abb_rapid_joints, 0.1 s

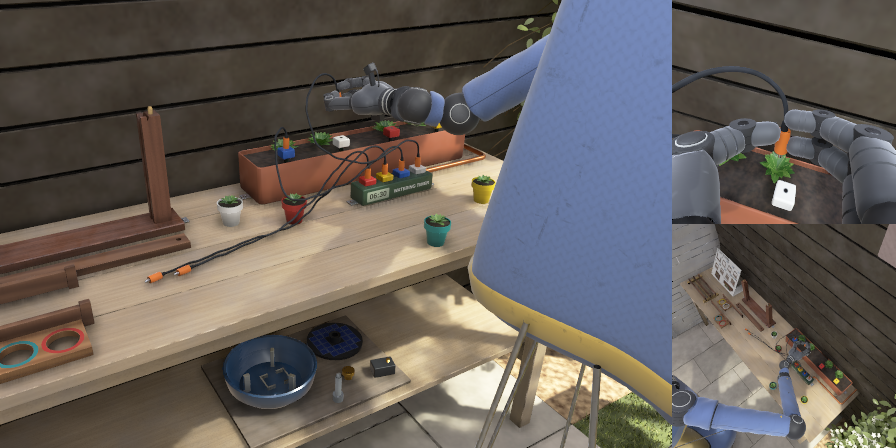R joints 62 65 -103 102 42 -41 153, 919 -492 251, 98 -13 -13, -11 -98 15, 4, tips 0 -15 158, 15 10 160, -15 13 160. Torso joints 813. Base. Camera -83 630 687, 59 -66 -47, -74 -67 2
MoveAbsJ [62.4,64.5,-102.8,102.2,42.4,-40.6,152.5], vmax, fine, tool0;
g_MoveTo 4.2;
Set_thumb [0.0,-15.1,157.8];
Set_index [15.2,9.9,160.0];
Set_middle [-15.2,13.4,160.1];
Set_torso [813.0];
Set_base [0.0,0.0,0.0];

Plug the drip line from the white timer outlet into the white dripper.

MoveAbsJ [57.4,60.6,-103.7,93.1,53.9,-33.9,156.6], vmax, fine, tool0;
g_MoveTo 0.0;
Set_thumb [0.0,2.2,147.1];
Set_index [15.2,-5.2,151.2];
Set_middle [-15.2,-2.7,151.4];
Set_base [-0.2,0.2,0.0];
